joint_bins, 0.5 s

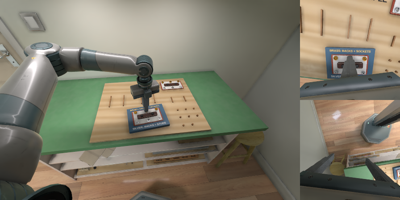R joints 17 109 11 120 -59 104 -147, 345 -493 319, 0 0 -100, 0 100 0, 128. L joints 94 34 -99 112 90 -83 -67, 549 133 53, 1 0 -100, 58 -82 0, 0. Torso joints 616. Base. Head 12 44. Camera 130 16 545, 70 16 -70, 22 -98 0

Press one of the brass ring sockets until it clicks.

129 128 128 128 128 129 128 255 137 127 129 129 137 126 128 0 127 128 128 128 128 128
